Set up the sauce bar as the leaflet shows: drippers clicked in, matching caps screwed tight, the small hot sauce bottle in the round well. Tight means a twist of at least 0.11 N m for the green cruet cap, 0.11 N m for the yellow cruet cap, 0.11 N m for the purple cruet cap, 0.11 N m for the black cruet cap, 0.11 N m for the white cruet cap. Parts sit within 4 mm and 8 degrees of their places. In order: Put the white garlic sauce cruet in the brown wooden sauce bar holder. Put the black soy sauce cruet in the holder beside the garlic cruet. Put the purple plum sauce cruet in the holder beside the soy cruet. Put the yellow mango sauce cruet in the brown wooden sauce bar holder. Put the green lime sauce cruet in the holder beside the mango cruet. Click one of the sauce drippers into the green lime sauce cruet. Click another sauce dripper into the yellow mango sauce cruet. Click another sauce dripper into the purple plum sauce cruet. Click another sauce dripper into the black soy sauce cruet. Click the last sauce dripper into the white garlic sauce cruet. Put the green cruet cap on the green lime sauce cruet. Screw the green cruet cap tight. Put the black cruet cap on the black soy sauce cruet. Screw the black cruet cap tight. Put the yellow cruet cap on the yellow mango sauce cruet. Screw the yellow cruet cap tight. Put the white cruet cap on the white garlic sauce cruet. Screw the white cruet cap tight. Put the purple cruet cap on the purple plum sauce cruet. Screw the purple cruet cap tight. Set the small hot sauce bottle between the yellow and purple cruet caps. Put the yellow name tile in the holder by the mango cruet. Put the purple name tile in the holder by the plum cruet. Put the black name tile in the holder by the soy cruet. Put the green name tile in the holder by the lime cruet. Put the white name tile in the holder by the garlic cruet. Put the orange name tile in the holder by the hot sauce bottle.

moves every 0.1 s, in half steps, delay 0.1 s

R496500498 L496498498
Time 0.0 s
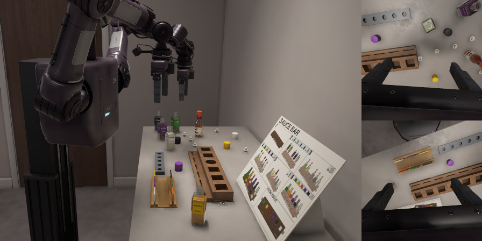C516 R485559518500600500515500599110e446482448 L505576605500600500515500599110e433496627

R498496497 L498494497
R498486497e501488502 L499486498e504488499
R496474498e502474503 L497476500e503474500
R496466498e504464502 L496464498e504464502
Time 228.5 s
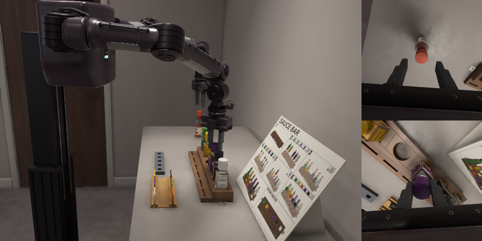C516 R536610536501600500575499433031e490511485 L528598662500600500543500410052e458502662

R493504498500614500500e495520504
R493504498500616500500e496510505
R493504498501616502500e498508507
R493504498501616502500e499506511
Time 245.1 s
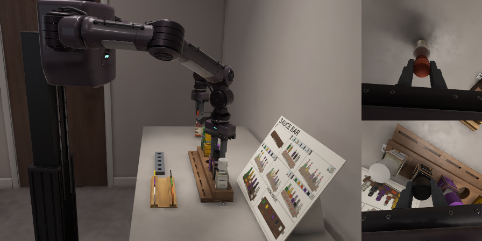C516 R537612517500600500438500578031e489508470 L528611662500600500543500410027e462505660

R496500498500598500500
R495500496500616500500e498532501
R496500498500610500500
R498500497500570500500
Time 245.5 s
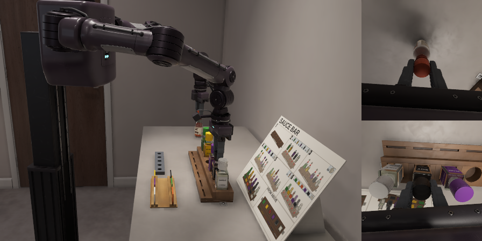C516 R537612518500600500490500599032e489513469 L528611662500600500543500410027e461505660

R495500496
R495500496500508500500
hold
R496500495500504500513
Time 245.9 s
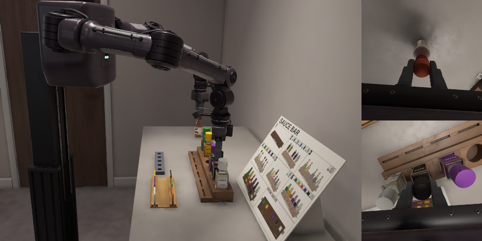C516 R537612518500600500519500598031e488515468 L528611662500600500543500410027e461506660

hold
hold
hold
hold
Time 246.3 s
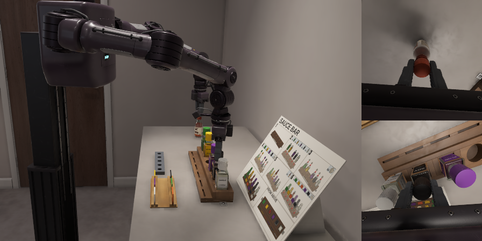C516 R537612518500600500519500598041e488515468 L527611662500600500543500410027e461506660

hold
hold
hold
hold
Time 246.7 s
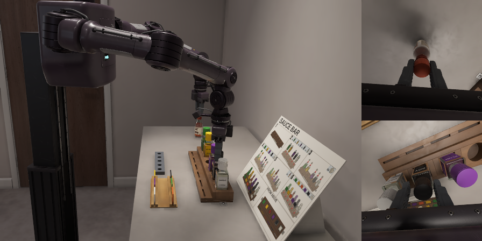C516 R537612517500600500521500598044e488515468 L528611662500600500543500410027e461506660

R496468498 L510472490500502500500
R491440492 L529452478500504500500
R476436468e495460461 L555456460502508499500
R456450443500498500500e484450437 L577474446502510499500
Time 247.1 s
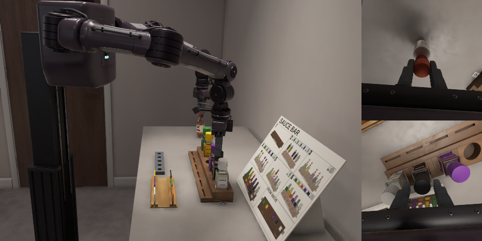C516 R536604517500600500520500598044e487510462 L532606660500600500541500409027e466504658

R444468424500496500500e475460421 L589482435500512500500
R440484418e465480418 L585486430500514500500
R437492417501498502500e458490419 L581488428502514499500
R435494419501496502500 L574488426502514499500
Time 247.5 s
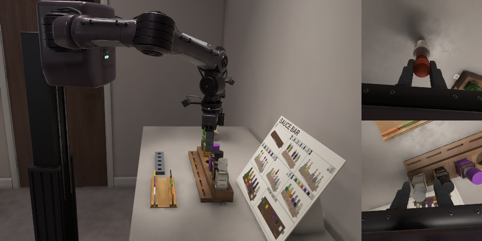C516 R526598502501600500519500598044e482504448 L550603647499600500533500406027e480504646

R434494420500496500500 L566488419502516499500
R436494420 L560486414502518499500
R436494420498496501500 L549486407499520498500
R437496417e433494443 L542486400499520498500
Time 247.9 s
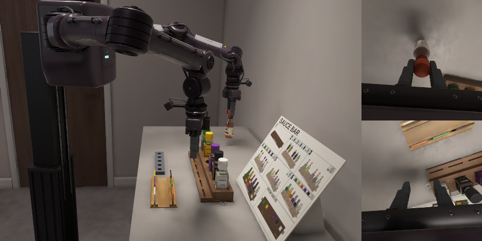C516 R512597485501600500517500599044e469503430 L566601630499600500521501402027e494507625

R437496417500498500500e423494443 L524488396502520499500
R436494420500496500500e420496448 L506486392502520499500
R436494420 L486486393500520500500
R435496421500498500500 L468490396500520500500
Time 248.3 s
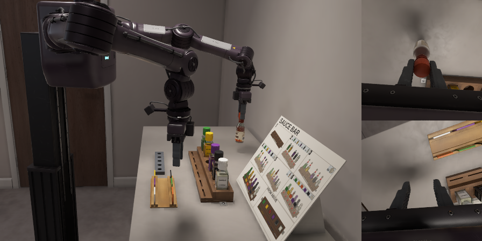C516 R499596467501600500514500599044e451502416 L574599607500600501506501400027e500508608

R436494423500496500500 L454490404499518498500
R439494423 L445488409497518500500
R442496428498498501500 L436490413498516501500
R450500438498498501500 L431488417500516500500
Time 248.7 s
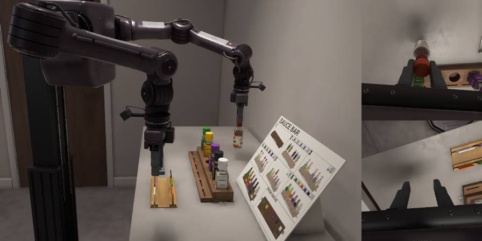C516 R484595447501600500511500599044e422504407 L564597582500600500489500401027e499501612

R464508457 L425490419500516500500
R480516477 L422490424498514501500
R492512493 L423490433498512501500e501490494
L426490443498510501500e501488489
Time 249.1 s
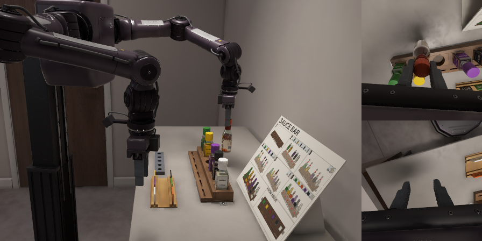C516 R477597438500600500510500599044e415505407 L547595564501600500478501402027e498499614

L436494453498508501500
L450500468500508500500
L468508482
L483516491
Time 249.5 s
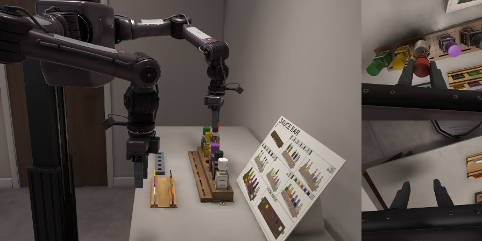C516 R478598438500600500510500599044e415506407 L536594555501600500473501404027e498498613

L493512498498500501500
hold
hold
hold
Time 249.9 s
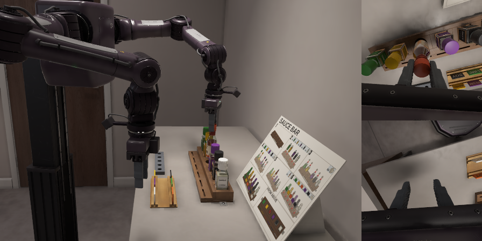C516 R478598438500600500510500599044e415506407 L534597553500600500472500404027e499500612

hold
hold
R498498504 L498498504
R499498506 L499500508
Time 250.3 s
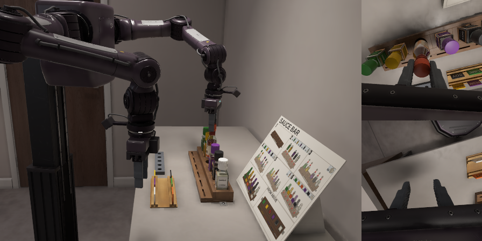C516 R478598438500600500511500599044e415506407 L534597553500600500472500404027e499500612

R499498506
hold
hold
hold
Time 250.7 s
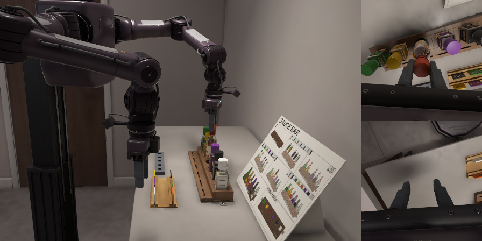C516 R478598439500600500510500599044e415506407 L534597554500600500472500404027e498500613

L497508500
L497520500
L498522501
L500520503
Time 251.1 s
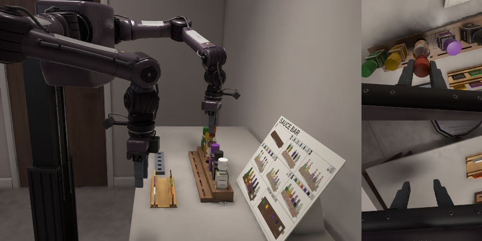C516 R478598439500600500510500599044e415506407 L534600553500600500472500404027e499502612

L498528504
L497536502
L497534502
L497524502
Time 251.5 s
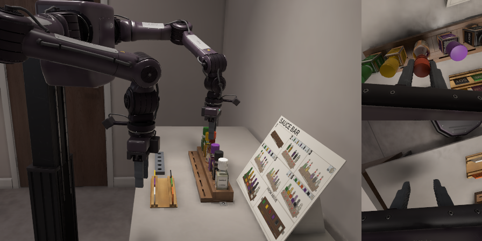C516 R478598439500600500510500599044e415506407 L534606553500600500472500404027e499505611

L498510501
hold
hold
L497500502500500500515
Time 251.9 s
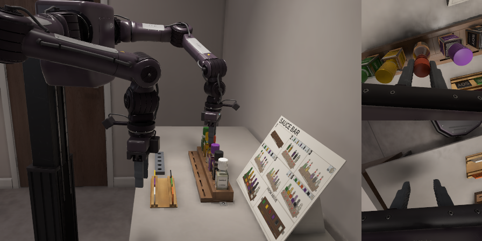C516 R478598439500600500510500599044e415506407 L534610553500600500472500404027e499507610

hold
hold
hold
hold
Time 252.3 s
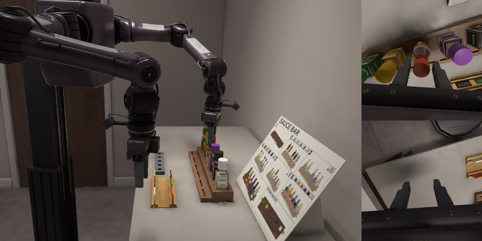C516 R478598439500600500510500599044e415506407 L534610553500600500472500404042e499507610

hold
L481484505500498497517
L459472506499496496500
L434486505498492494500
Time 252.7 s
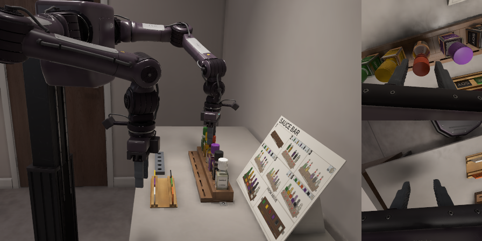C516 R478598439500600500510500599044e415506407 L532608554501600500473500404059e498505614

L410508504498486494500
L402520494498484494500
L405522485498486491500e500516503
L409520474498486491500
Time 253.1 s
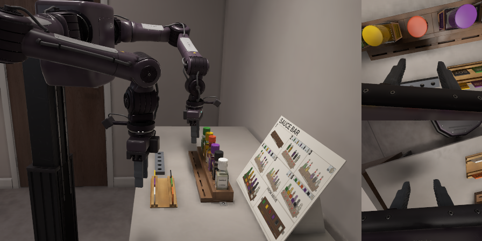C516 R478597439500600500510500599044e415506407 L513610553506600499483500401059e497508619

L412520464500484493500
L416520453500484493500
L423520443498484491500
L432520434500486490500
